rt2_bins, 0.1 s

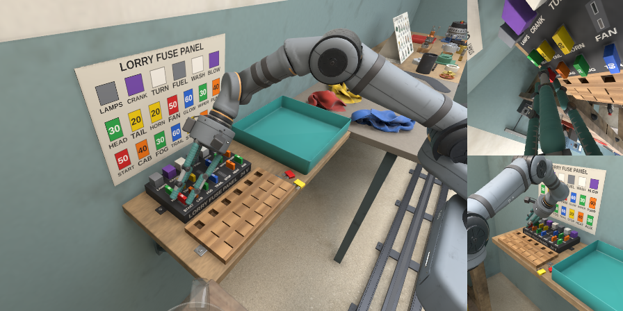R 646 250 69, -1 68 -73, 1 -73 -68, 34. Base. Camera 265 519 542, 50 -62 -61, -76 -65 3

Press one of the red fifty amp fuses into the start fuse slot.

0 128 129 125 128 128 128 204 128 128 128
